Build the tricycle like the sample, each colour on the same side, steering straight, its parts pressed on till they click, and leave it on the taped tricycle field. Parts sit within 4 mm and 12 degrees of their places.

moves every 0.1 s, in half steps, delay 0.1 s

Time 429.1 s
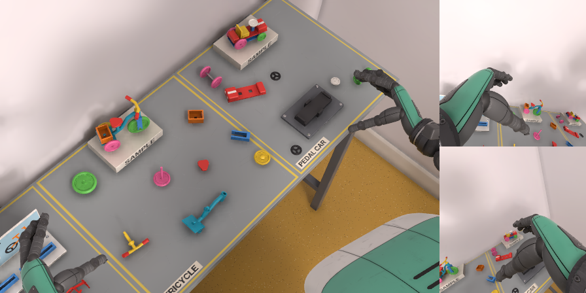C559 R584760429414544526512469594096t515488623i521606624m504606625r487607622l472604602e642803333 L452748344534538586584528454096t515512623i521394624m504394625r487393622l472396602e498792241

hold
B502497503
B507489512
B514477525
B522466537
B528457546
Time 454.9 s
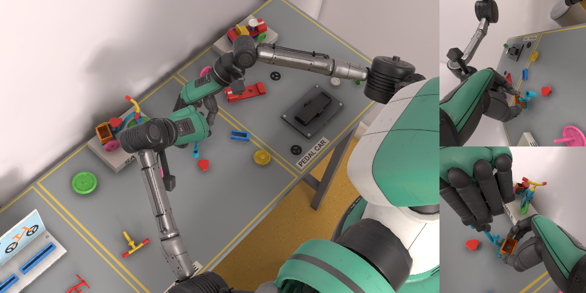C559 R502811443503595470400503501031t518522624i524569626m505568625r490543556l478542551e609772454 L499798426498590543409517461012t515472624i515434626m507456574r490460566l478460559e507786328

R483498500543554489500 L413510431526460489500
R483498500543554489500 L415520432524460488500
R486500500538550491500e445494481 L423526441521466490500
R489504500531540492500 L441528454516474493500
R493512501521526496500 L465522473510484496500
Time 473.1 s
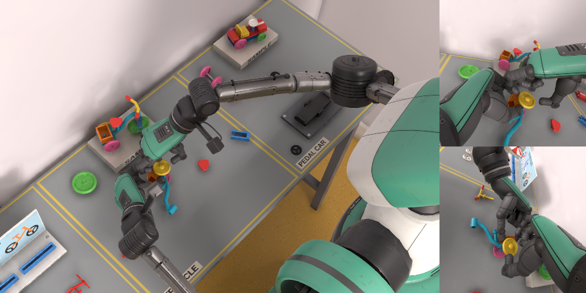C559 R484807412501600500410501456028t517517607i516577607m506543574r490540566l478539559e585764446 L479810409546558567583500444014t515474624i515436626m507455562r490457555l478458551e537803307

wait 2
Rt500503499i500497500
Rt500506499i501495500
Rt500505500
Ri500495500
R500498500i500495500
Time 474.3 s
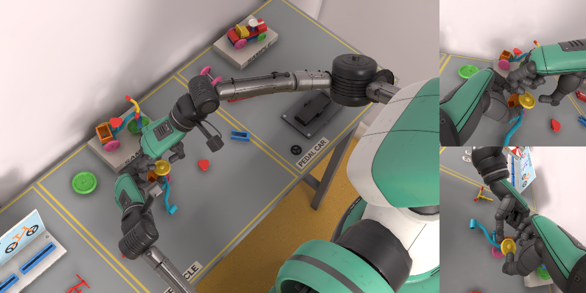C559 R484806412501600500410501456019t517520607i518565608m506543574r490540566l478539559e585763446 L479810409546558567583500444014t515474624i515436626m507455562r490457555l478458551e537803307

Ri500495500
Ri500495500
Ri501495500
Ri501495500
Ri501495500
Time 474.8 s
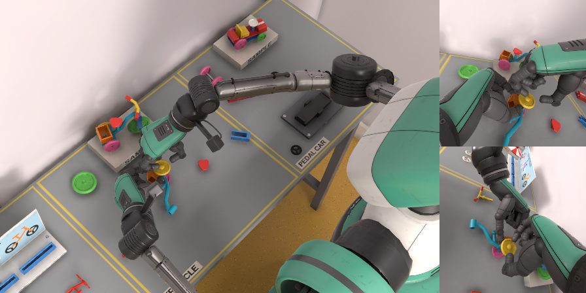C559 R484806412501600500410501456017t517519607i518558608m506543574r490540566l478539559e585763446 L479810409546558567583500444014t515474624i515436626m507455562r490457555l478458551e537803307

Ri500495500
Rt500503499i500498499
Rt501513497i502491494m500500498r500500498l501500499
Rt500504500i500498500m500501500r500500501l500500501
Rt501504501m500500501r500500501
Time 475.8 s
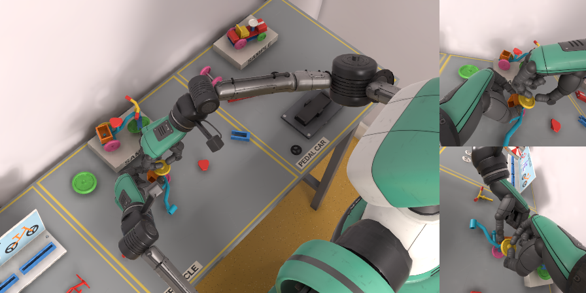C559 R484806412501600500410501456002t518530606i519551608m506543574r490540566l478539560e585763446 L479810409546558567583500444014t515474624i515436626m507455562r490457555l478458551e537803307

Rt500505500
Rt500505500
R501506501t500505500
R501514504501500501500t500505500
R501522504t500505500
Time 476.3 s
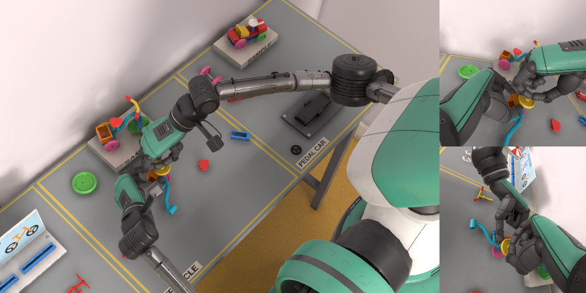C559 R484806412501600500410501456000t518538607i519551608m506543574r490540566l478539560e585764446 L479810409546558567583500444014t515474624i515436626m507455562r490457555l478458551e537803307

R500524503t501506496i502494496m500500499r500500499l500500499
R501526501t501502498i501497498m500500497r500500497l501500497
R501532501t502510494i502489493 Lt502489498
R501538501t503520487i502482487m500500497r500500497l501501497
R503544503t505525483i505478483m500500497r500500497l501500497
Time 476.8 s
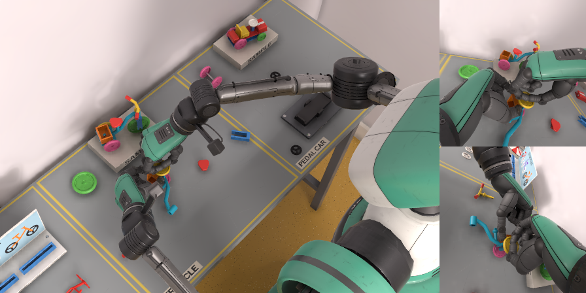C559 R484809413499600500410500456000t517540604i520551606m506543572r490540564l479539557e586765446 L479810409546558567583500444014t515474624i515436626m507455562r490457555l478458551e537803307

R504544504i505478484m500500497l500500498
R506540506t505524484m500500497r500500497l500500498
R504526504m500500497l500500498
R504510504t500498503i499501503m500500506r500500505l500500505
R504492504t500501503i499500503
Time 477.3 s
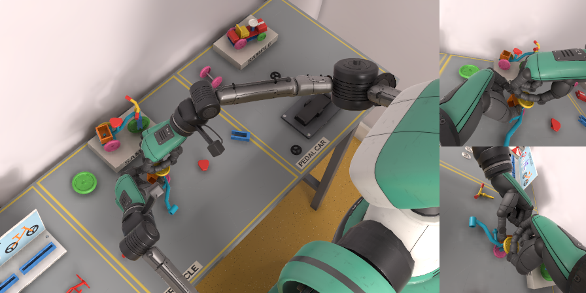C559 R484810412499600500410499456000t517540604i520551605m506543568r490540560l479540554e586765446 L479810409546558568583500444013t515474624i515435626m507455562r490457555l478458551e537803307

R504480504t501502502
R501480501t501501500i500499500
R500488500t502512492i503488491m500500498r500500499l500500499
Rt504521484i505480483m500500497r500500497l500500497
R500498500t505525480i506477480m500500497l501500497
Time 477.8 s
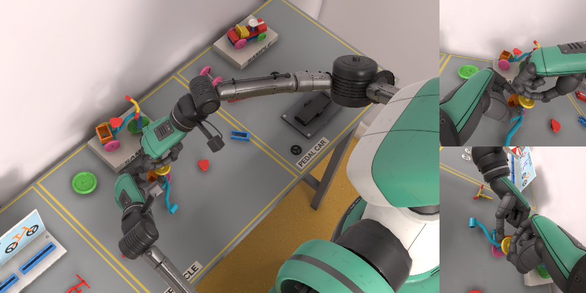C559 R484807413501600501410501456000t517541606i519551607m506543574r490540565l479539559e585764446 L479810409546558567583500444014t516474624i515436626m507455562r490457555l478458551e537804307

Rm500500497r500500497l501501497
Rm500500497r500500497l501501498
R500496500t504522483i505480484m500500497l500500498 L503496497t501486496i502516495
R500486500t503517488i504485489m500500497r500500497l500500498 L511484489t502483495i503518494
R501468499t502512492i503490493m500500497l500500498 L524476479501502501500
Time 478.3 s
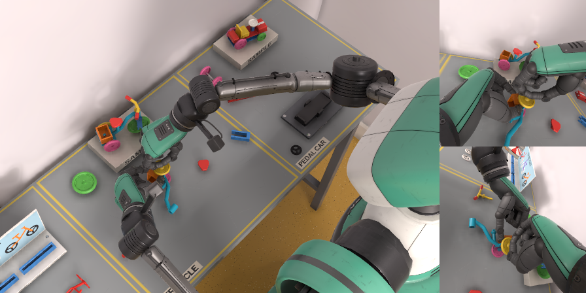C559 R484806413501600501410501456000t517541606i519550607m507543569r490540561l479540555e585764446 L479810409546558567583500444013t516474624i515436626m507455562r490457555l478458551e537803307

R501446499t502508494i502494495m500500497r500501497l500501498 L541472474507508510500
R501438499t501504496i501497497m500500497r500501497l500501498 L557478470512516521500
R500458500t500500499i500501500m500500497l500501498 L568484467519526534500
Rt500500499m500501498r500501499 L577490467523534541500
Rm500501501r499502501l500500501 L578494469526536544500e543492447
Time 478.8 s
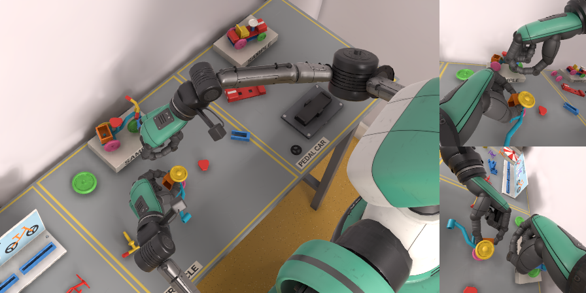C559 R484795413501600501410501456000t517540606i519551607m507543564r490541557l478541552e584760448 L491804402545559567575516436013t516473624i516436626m507455562r490457555l478458551e545803297

R500500500i501500499m500501503r499501502l501499502 L577494473529538544500e542492460
Rm500500504r500500503l501499502 L571494476529538544500e534492472
Rt501502499i501499499l501499502 L568496481528538546500
Rt501505497i501495497 L561498485528538546500
Rt502509495i501492495m500500499r500500499l500501500 L555500491528538546500
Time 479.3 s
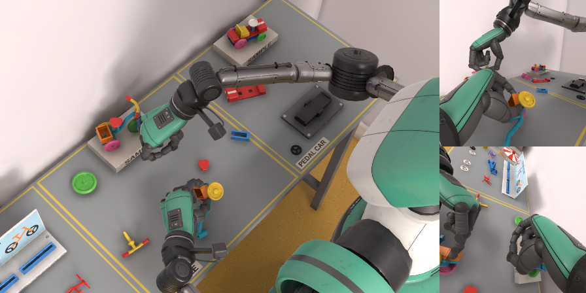C559 R484795413501600501410501456000t517540605i520552607m507544567r490542559l479540554e584760448 L509803396542561567538556426013t516473624i516436626m507455562r490457555l478458551e554801287

Rt501505497i500495497m500500497r500501497l500501498 L550502496528538546500
Rt500501500i499499500 L544504502528536546500
Ri500500501 L537504509526536544500
Rt501500500m500500501r500500501l500500501 L531504515526538544500
Rt501501500i501500500m500500502r500499502 L525506517528538546500
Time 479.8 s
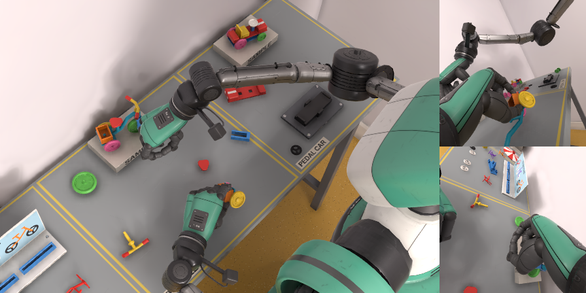C559 R484795413501600501410501456000t517540605i519552607m507544564r490542557l479541552e584760448 L522803395540561569487578439013t516473624i516436626m507455562r490457555l478458551e554802289

Rm500500503r500499503l500499502 L522508520528536546500
Rt500501499 L518508524528536546500
Rt500501499i500499499 L512510527525534543500
L502514528521528536500
L493518527514520526500t500484496
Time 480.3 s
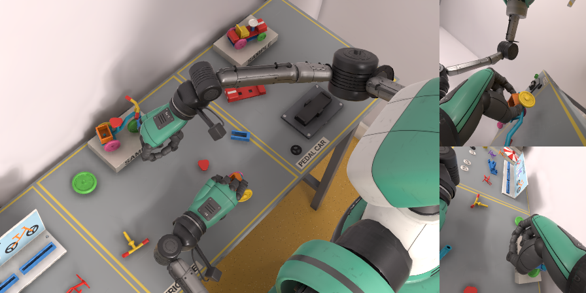C559 R484795413501600501410501456000t517540605i520552607m507544567r490541560l478540554e584760448 L527805401538559571440574470013t516473624i516436626m507455562r490457555l478458551e543803298

Ri500498500 L485522525507510513500
L483522520
Rt500502500 L489514511
Ri500499499
hold
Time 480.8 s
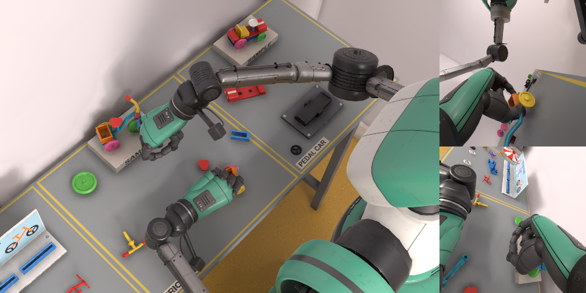C559 R484795413501600501410501456000t517540605i520551608m507544567r490541560l478540554e584760448 L524811406538559571430569481013t516474624i516436626m507455562r490457555l478458551e537803305

hold
hold
hold
R501500501i500498499 L500500500
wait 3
Lt500489497i501512496
Lt500497499i500503499
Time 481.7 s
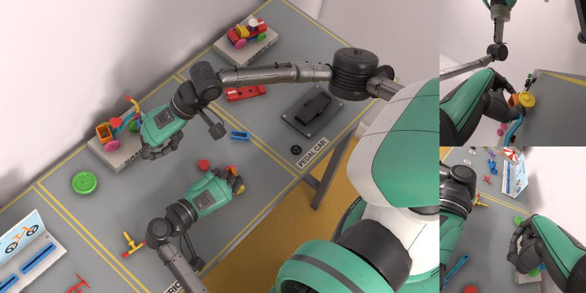C559 R484795413501600501410501456000t517540606i520552607m507544567r490541560l478540554e584760448 L524811406538559571430568480013t516474624i516436626m507455562r490457555l478458551e537803305

L500498500t500501500i500499500
Lt500501500i500498500
Lt500502500i500498500
Lt500502500i500498500
Lt500506500i500492500m500501503r500501502l500501501
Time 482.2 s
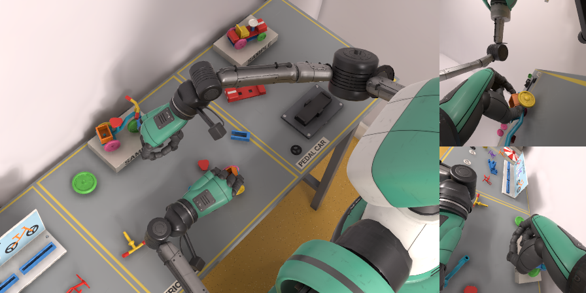C559 R484795413501600501410501456000t517540606i520552607m507544567r490541560l478540554e584760448 L524811406538559571430569480017t516476624i515434626m507455562r490457555l478458551e537803305

Lt500508500i500490500m500501506r501504504l501503503
Lt500505500r500501505l500501504
Lm499500506r500501503l501501503
Lm499500506r500500506l501501506
hold
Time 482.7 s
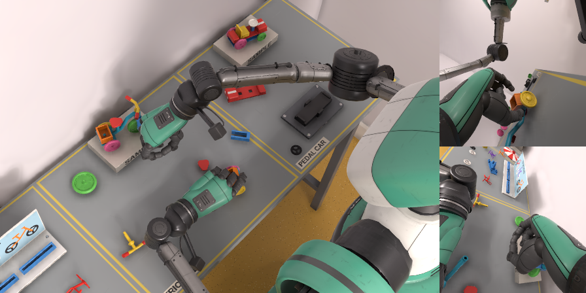C559 R484795413501600501410501456000t517540606i520552607m507544567r490541560l478540554e584760448 L524811406538559571430569480028t515483624i515423626m507456569r490459560l478460554e537803305

L500498500m500501503r500500504
L497490497r500500502
L496482493m500500501
L495474489
L495472486
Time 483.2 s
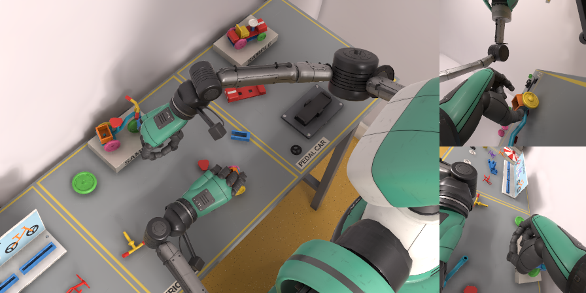C559 R484795413501600501410501456000t517540606i520552607m507544567r490541560l478540554e584760448 L524809406538559571430569480028t515483624i515423626m506457574r490460566l479461559e536803305

L495478489i500501500
Ri500499499 L497486494
L499492499
hold
hold
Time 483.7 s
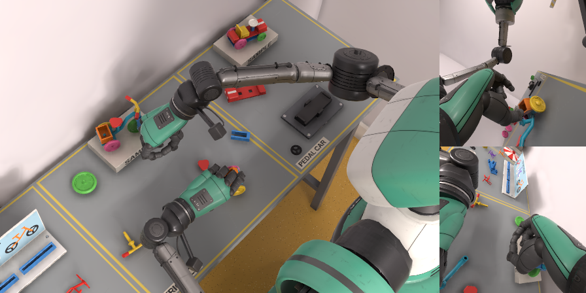C559 R484795413501600501410501456000t517540606i519552607m507544567r490541560l478540554e584760448 L523804404538559571430568480028t515483624i515424626m506456574r490460566l479461559e535803303

hold
L501500499t500501500i500497500
Lt499508501i499489501
Lt499519501i499479500
Lt500525499i500476498
Lt501521498i501482497
hold
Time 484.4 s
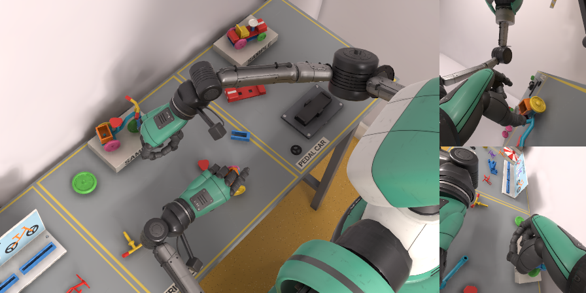C559 R484795413501600501410501456000t517540606i519552607m507544567r490541560l478540554e584760448 L523804404538559571430569480056t515501625i514403626m506456574r490460566l479461559e535803303

hold
Lt500501500
Lt499495501i500501500
R510492510 L493492501t500489502i500506502
R521482524 L486480503t500487501i500511501
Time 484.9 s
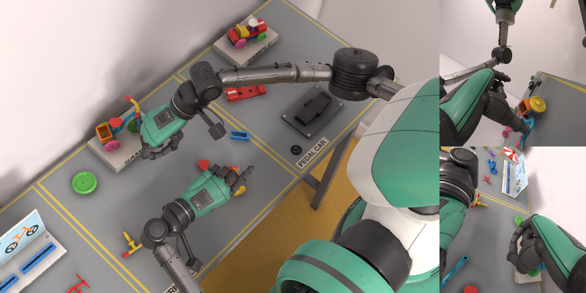C559 R484795413501600501410501456000t517540606i519552607m507544567r490541560l478540554e584760448 L523804404538559571430569480071t515512623i515395624m506456574r490460566l479461559e535803303

R531476534 L475472502496496496500t500489500i500515499
R532476536i501498499 L466472502489490491500t500493500i500512496
R525484526 L455480502480478483500i500511489
R511492511 L448490503469466474500t500500497i501512484
L445500501464456468500t500495493i501510487
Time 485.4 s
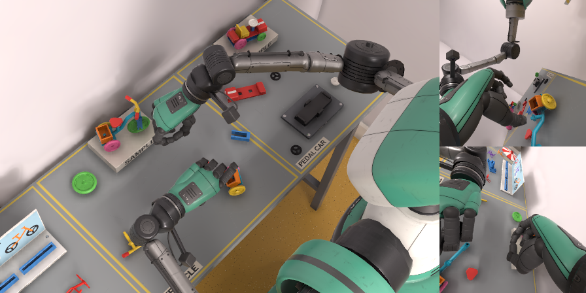C559 R490790420501600500410501457000t517540606i520552607m507544567r490541560l478540554e591759453 L515799404536562570436571470045t515496625i515415621m506456574r490460566l479461559e532801304

L442502501462454467500t500490485i501509493
L443500499464452468500t501489484i501508499
L445500501465450470500t501490488i501505500
L446502499466448471500t501490495i500504500e505498482
L448502498468448473500t500494499i500501500e504498485
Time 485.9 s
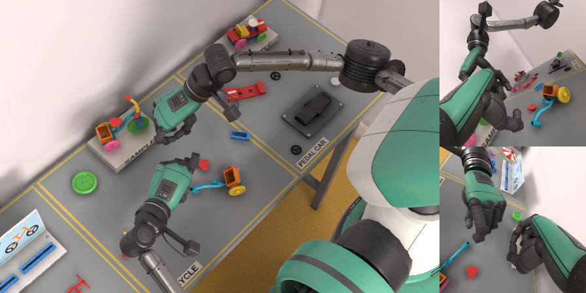C559 R491790421501600500410501456000t517540606i520552607m507544567r490541560l478540554e591759453 L500799404529574560478567429025t516483608i517430608m506456574r490460566l479461559e531800299

L452502494469446474500t499500500i500504499m500500499r500500499e503498486
L453504492469444477500t500501500i500501500m500501500r499500500e502498487
L456504489469442477500t501497500m500500501r500500501e504500496
L458504488471442478500t500497499i500501499m501500500r500501500e506504509
L463506485472442480500t500500499i500499500m500499500r500500501e511508517
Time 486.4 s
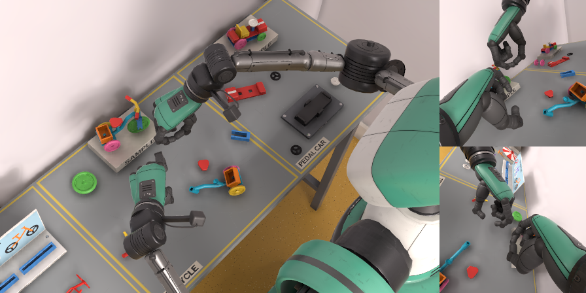C559 R491790421501600500410501456000t517540606i520552607m507544567r490541560l478540554e591759453 L487801402520584550530543415018t517478607i517432608m506457574r490460566l479461559e531800296

L465508484473440481500t500499500e512510527
L469506480473438484500t501498500e515510533
L472508477475438485500e515510538
L475510474475438485500t500499500
L479512473476436487500r500500499
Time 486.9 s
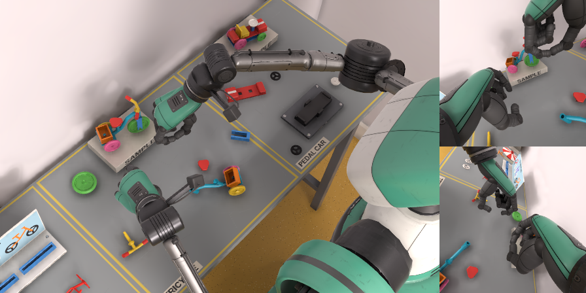C559 R491790421501600500410501456000t517540606i520552607m507544567r490541560l478540554e591759453 L478803397511592538576517437016t517475606i517432608m506456574r490460567l479461559e535802303

L482512470478436488500e505504537
L485514467477436491500e488498522
L486514466480436494500e486498522
L488516464482434495500e483496522
L491516465482434495500e480494522
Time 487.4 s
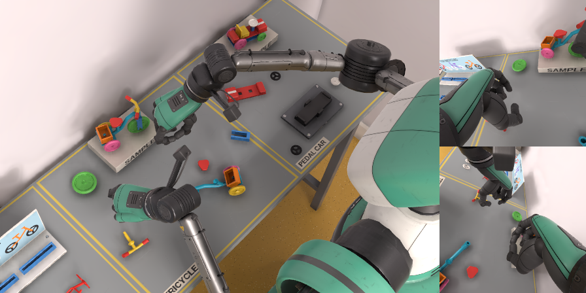C559 R491790421501600500410501456000t517540606i520552607m507544567r490541560l478540554e591759453 L472806388501597525599502487016t517475606i517431608m506456574r490460566l479461559e535803310

L491516462483434497500e483494528
L492516460484434498500e494498534
L494516459486434500500
L498518463489442503500
L503522469491456503500
